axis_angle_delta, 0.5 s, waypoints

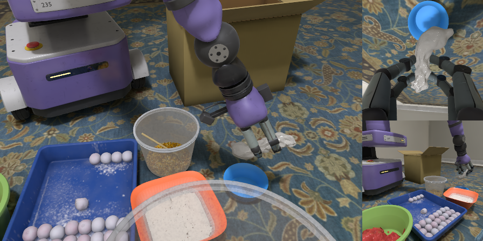R 597 297 167, 23 39 -89, -93 36 -8, 19, tips 19 -16 147, 18 19 147, -18 17 147, -18 -20 146. Camera 930 -51 606, -70 33 -63, 44 90 -2

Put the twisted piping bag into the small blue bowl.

position: 0.9 0.7 -5.5; rotation: 0.70 -0.71 0.01 1.6; gripper: 0.5; thumb: 0.0 1.2 -0.5; index: 0.0 -1.7 -0.6; middle: 0.0 -1.6 -0.6; ring: 0.0 1.3 -0.4
